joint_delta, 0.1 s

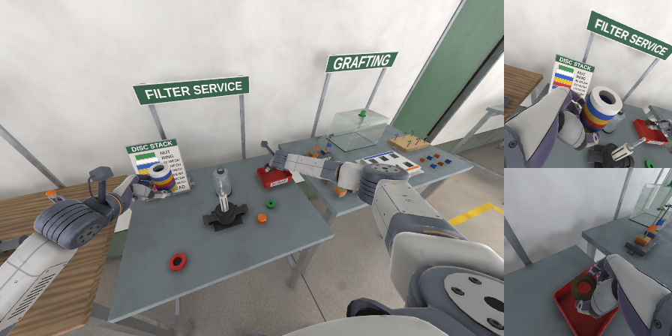R joints 66 45 -84 74 30 -54 120, 728 -347 77, 43 26 -87, 52 -85 0, 32, tips 15 14 124, 16 78 125, 6 45 62, -10 42 56, -22 42 51. L joints 34 45 -34 125 35 -59 95, 560 107 265, 27 -77 -57, -94 -33 0, 29, tips 14 -15 124, 16 -78 126, 5 -40 64, -10 -42 57, -22 -41 51. Torso joints 729. Base. Camera 130 -28 649, 71 -26 -65, -34 -94 0

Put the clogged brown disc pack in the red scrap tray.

R497499499495499509497485t502518498i501482497m500500500r500500500l501499501 L500500500500500500500485t502477495i502525495m500500500r500500500l500500500 B500500500
